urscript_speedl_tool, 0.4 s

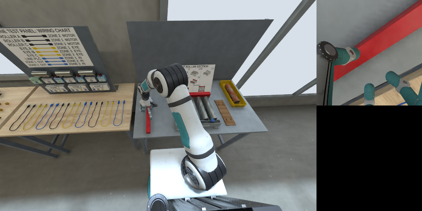R -99 781 549, 0 100 0, -100 0 -5, 55, tips 0 -36 146, 112 -36 129, 21 29 146, -21 29 146, -112 -37 129. Base. Camera 885, 0 80 60, 100 0 0

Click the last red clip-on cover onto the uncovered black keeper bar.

speedl(in_tool([0.001, 0.000, 0.022, 0.01, 0.00, -0.01]), a=5)
rq_move(165)
set_thumb([0.000, 0.000, 0.000])
set_index([0.000, 0.000, 0.000])
set_middle([0.000, 0.000, 0.000])
set_ring([0.000, 0.000, 0.000])
set_little([0.000, 0.000, 0.000])
set_base([0.000, 0.000, 0.000])
